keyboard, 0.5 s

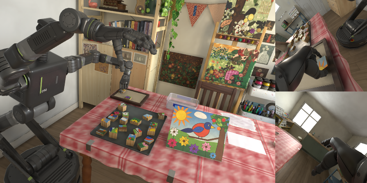R 17 152 578, 61 77 -18, 76 -63 -16, 96, tips 15 -12 123, 21 106 124, 4 106 125, -13 107 122, -28 104 102. L -51 669 1476, 1 100 0, 20 0 98, 33, tips 15 -14 125, 15 -80 126, 6 -44 66, -10 -42 59, -22 -41 54. Base. Camera 702, 5 41 91, 99 -12 0

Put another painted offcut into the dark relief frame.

L> r11 s1 thumb 0 -1 0 index 0 1 0 middle 0 0 6 ring 0 0 2 little 0 1 3
